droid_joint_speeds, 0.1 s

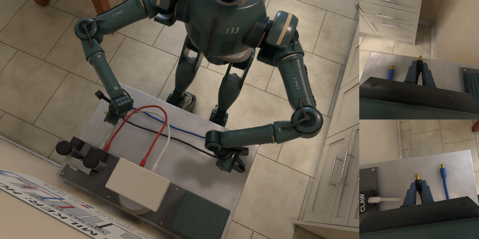R joints 84 43 -97 96 -113 101 -41, 485 -291 61, 3 -46 -89, -100 -10 1, 15. L joints 93 34 -116 99 -113 104 -29, 468 295 62, 7 69 -72, 100 -9 1, 15. Torso joints 354. Base. Camera 706 130 1072, -30 -13 -94, -42 91 0

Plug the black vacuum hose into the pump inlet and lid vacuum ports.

[0.24, 0.21, 0.06, 0.63, 0.03, 0.13, -0.35, 1.00, 0.32, 0.21, 0.02, 0.58, -0.07, 0.08, -0.31, 1.00, 0.000, 0.000, 0.000, 0.00]
